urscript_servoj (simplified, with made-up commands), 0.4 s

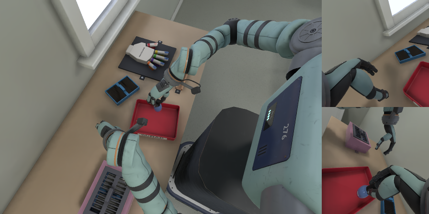R joints 44 42 -51 125 67 -85 52, 385 -48 927, 0 0 -100, 65 76 0, 9, tips 12 28 104, 21 49 106, 5 51 105. L joints 22 13 -13 121 52 -113 72, 462 120 944, 1 -28 -96, -100 -2 -1, 53, tips 13 -6 105, 18 -72 106, 4 -73 105. Torso joints 292. Base. Camera 268 227 1513, 15 -40 -90, -90 -44 5
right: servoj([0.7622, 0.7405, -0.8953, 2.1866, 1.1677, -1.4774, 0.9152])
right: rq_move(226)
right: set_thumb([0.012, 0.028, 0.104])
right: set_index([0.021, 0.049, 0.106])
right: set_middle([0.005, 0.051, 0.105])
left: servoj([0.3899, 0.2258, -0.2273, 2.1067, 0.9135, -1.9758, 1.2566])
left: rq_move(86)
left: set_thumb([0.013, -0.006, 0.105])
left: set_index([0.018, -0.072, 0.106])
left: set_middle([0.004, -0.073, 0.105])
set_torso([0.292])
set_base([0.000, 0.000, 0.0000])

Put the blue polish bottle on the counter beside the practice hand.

right: servoj([0.6419, 1.0204, -0.7494, 2.1737, 1.3188, -1.2522, 0.6094])
right: rq_move(255)
right: set_thumb([0.014, 0.043, 0.099])
right: set_index([0.019, 0.040, 0.103])
right: set_middle([0.005, 0.044, 0.102])
left: servoj([0.4115, 0.2250, -0.4573, 2.0856, 0.7957, -1.7516, 1.4584])
left: rq_move(84)
left: set_thumb([0.012, -0.006, 0.105])
set_base([0.000, 0.000, -0.0001])
